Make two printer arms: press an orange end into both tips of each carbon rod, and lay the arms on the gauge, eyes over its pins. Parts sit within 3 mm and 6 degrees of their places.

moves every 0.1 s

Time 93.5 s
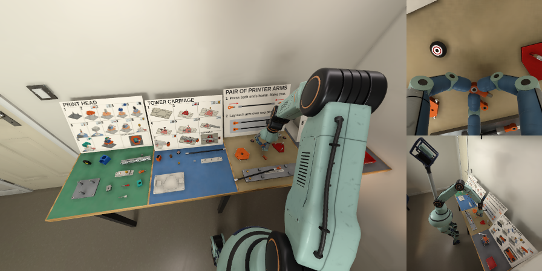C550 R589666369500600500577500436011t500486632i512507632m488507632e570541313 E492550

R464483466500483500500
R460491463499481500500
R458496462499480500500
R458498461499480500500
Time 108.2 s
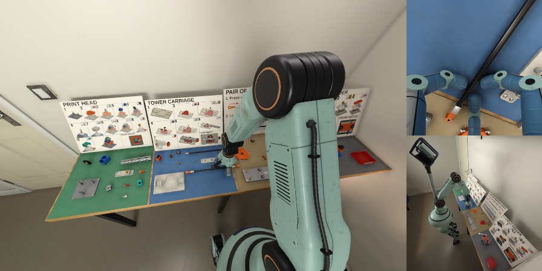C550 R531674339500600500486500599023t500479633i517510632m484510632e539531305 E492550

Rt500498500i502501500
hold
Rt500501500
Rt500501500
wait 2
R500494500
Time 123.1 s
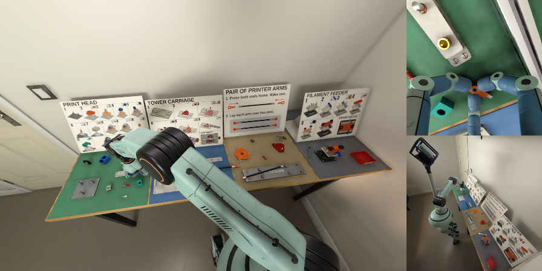C550 R416675332500600500579500561011t500487632i512507632m488507632e480566293 E492550

R500501500
Ri497499499
hold
R500500500
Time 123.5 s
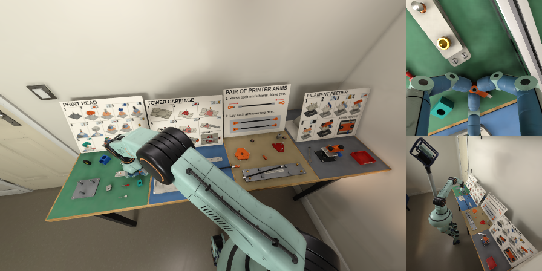C550 R416674332500600500579500561011t500487632i512506632m488507632e480566293 E492550

R500494500
R503486499
R516477498500502500500
R532474497500503500500
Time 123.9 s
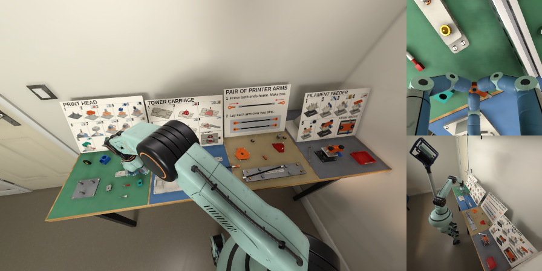C550 R421668331500600501580500560011t500487632i512506632m488506632e483560292 E492550

R546480496500504500500
R555488495499505500500
R558493494499505499500
R559495494500505499500
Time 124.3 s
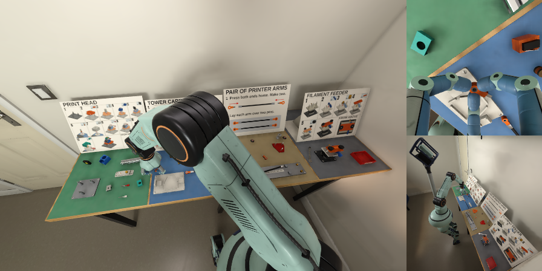C550 R444662329499600500584500554011t500487632i512506632m488506632e496542291 E492550

R559497494500505499500
R560498495500505499500
R558499495499505499500
R558500495499505499500
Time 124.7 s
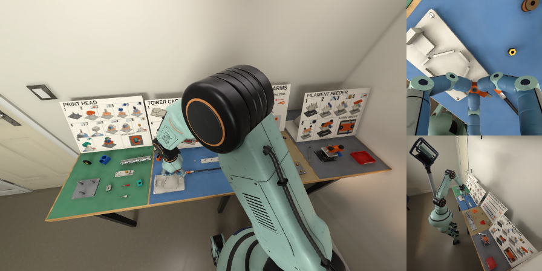C550 R470662326499600500588501548011t500487632i512506632m488506632e509531291 E492550

R559500494500505499500
R559500494500505499500
R559501494500505499500
R559502495500505499500
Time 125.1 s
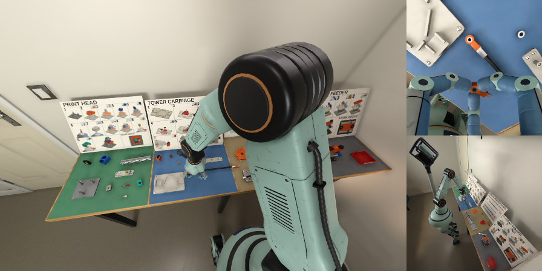C550 R495662323499600500591501541011t500487632i512506632m488506632e522524290 E492550

R559503495500505499500
R558503494500505499500
R558504494500505499500
R559506495500505499500
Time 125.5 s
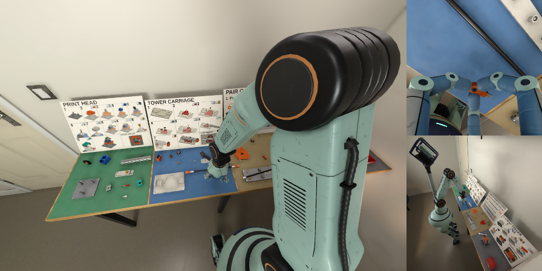C550 R520663321499600500594501534011t500487632i512506632m488506632e534520290 E492550

R559508495500505499500
R556510495500504499500
R541512496500503499500
R526514498500502499500
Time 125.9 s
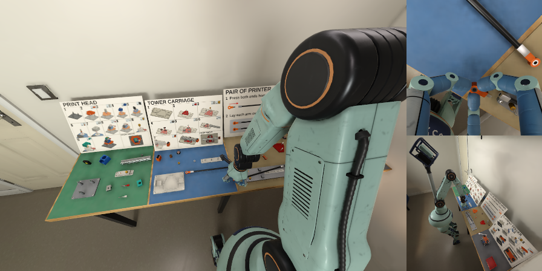C550 R539667319499600500596501529011t500487632i512506632m488506632e544521294 E492550

R512509500
R504504500
Rm504499498
hold
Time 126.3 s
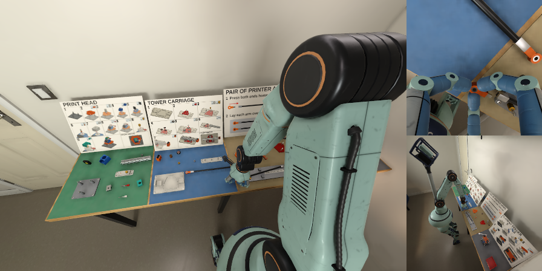C550 R543670319500600500596500528011t500487632i512506632m488506632e545522296 E492550

R501500501
R503503502500497499500
R505506503500493499500
R504506502
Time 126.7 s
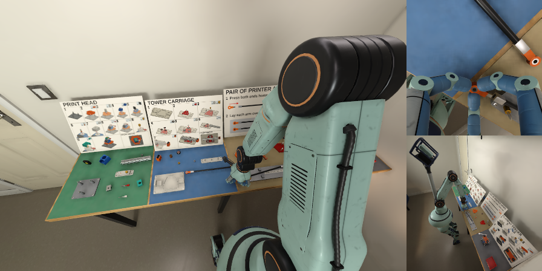C550 R544671319500600500594500533011t500487632i512506632m488507632e546523298 E492550

R502503501500498500500
hold
hold
R501500500500502500500
R503501501500503500500
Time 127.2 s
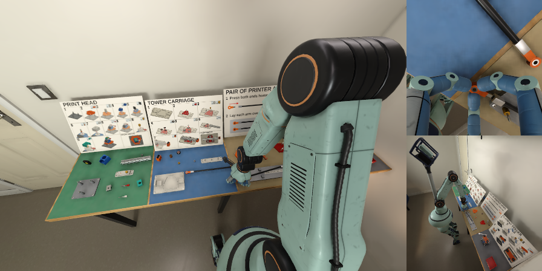C550 R544672319500600500594500534011t500487632i512506632m488507632e546524299 E492550

R503501501
R503500501
R504499501
R504499501
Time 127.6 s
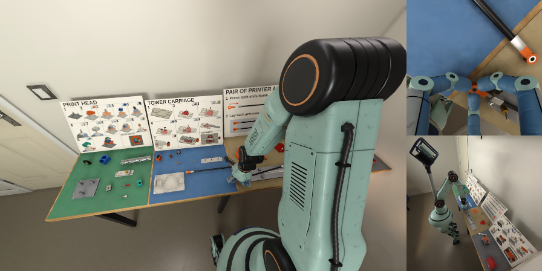C550 R546672320500600500595500532011t500487632i512506632m488507632e547524299 E492550

R504500501
R504500501
R503500501
hold
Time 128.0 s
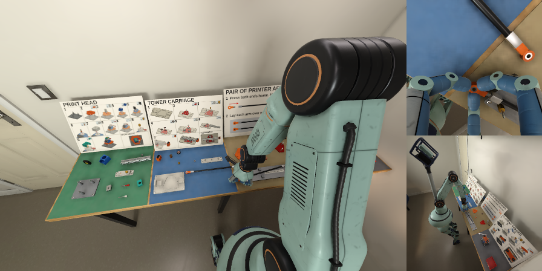C550 R547672320500600500595500532011t500486632i512506632m488506632e548524299 E492550

hold
R502500498500504500500
R503500497500508501500
R504500499500506501500
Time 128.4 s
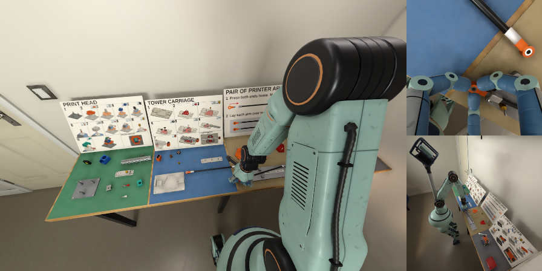C550 R548672320500600500596500527011t500486632i512506632m489506632e548524299 E492550

R505500501500502500500
R506500502
R507500502i497500499m502499498
R507500502
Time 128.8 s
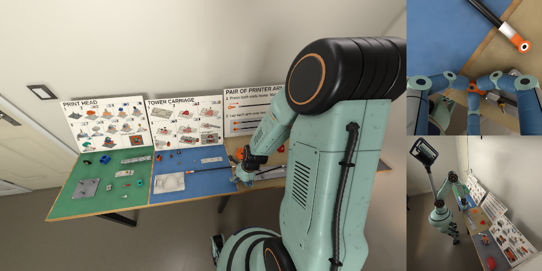C550 R550672320500600500597500525013t500483634i513505632m489505632e550524299 E492550

R508500503m501500499
R508500503
R507501502
R506501502t500508496i498501500m500500501
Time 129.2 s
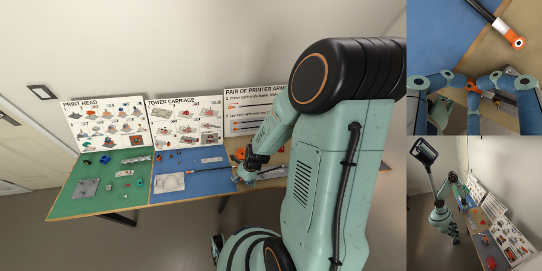C550 R552672321500600500597500525015t500480635i513505632m489505631e551524299 E492550

hold
hold
Rm502500499
R502500501
R498500500500498500500t500511494m500500499
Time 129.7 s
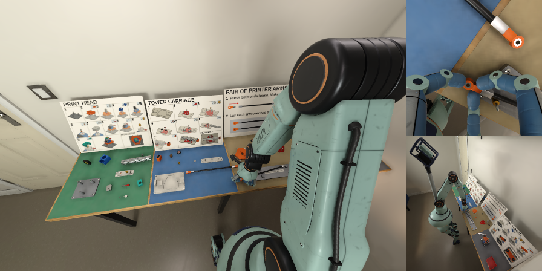C550 R552672321500600500597500525016t500478636i513505633m489505632e551524299 E492550

R494501499500495500500
R493501498
R494500499
Rm502499499
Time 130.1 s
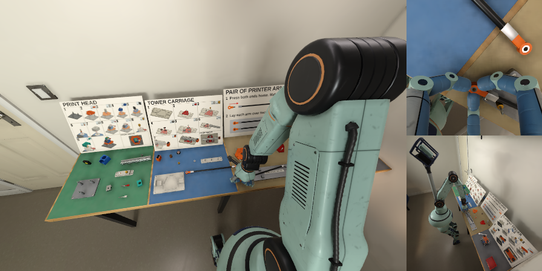C550 R549672320500600500596500530011t500487632i512507633m488506632e549524299 E492550

hold
hold
Rt500501499m501499499
Rt500499500i499500500m499500500
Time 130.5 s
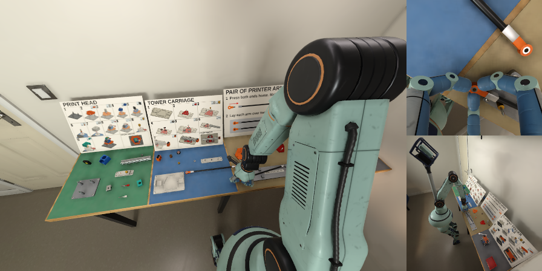C550 R549672320500600500596500530011t500487632i512507633m488506632e549524299 E492550

Rt500498500i502501500m498501500
Rt500496500i504502500m496502500
Rt500494500i507504499m495503500
Ri505503500
